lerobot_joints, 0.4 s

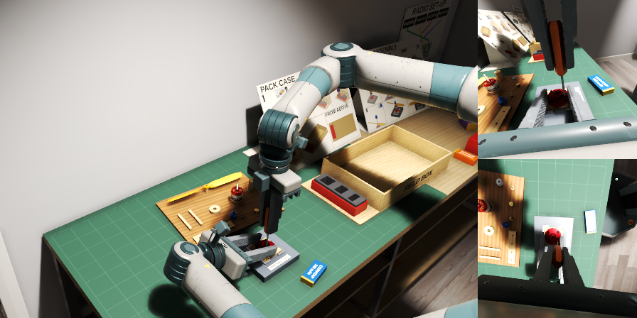R joints 84 30 -94 111 -97 86 -152, 538 -99 128, -1 0 -100, -81 59 1, 20. L joints 40 4 -37 62 -86 92 -87, 547 -113 48, -47 -80 -37, -86 51 0, 45. Torso joints 748. Base. Camera 392 681 835, 23 -80 -56, -95 -31 5
{"right_j1.pos": 83.5, "right_j2.pos": 30.0, "right_j3.pos": -93.5, "right_j4.pos": 111.1, "right_j5.pos": -97.5, "right_j6.pos": 85.7, "right_j7.pos": -152.2, "right_grip.pos": 15, "left_j1.pos": 39.8, "left_j2.pos": 3.9, "left_j3.pos": -36.5, "left_j4.pos": 62.2, "left_j5.pos": -86.4, "left_j6.pos": 92.3, "left_j7.pos": -86.8, "left_grip.pos": 35, "t1.pos": 748.5, "forward.pos": 0.0, "left.pos": 0.0, "turn_left.pos": 0.0}

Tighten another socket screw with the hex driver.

{"right_j1.pos": 82.9, "right_j2.pos": 29.9, "right_j3.pos": -94.0, "right_j4.pos": 110.7, "right_j5.pos": -98.2, "right_j6.pos": 85.1, "right_j7.pos": -154.7, "right_grip.pos": 0, "left_j1.pos": 39.9, "left_j2.pos": 3.9, "left_j3.pos": -36.6, "left_j4.pos": 62.0, "left_j5.pos": -86.6, "left_j6.pos": 92.3, "left_j7.pos": -86.8, "left_grip.pos": 35, "t1.pos": 748.3, "forward.pos": 0.0, "left.pos": 0.0, "turn_left.pos": 0.0}
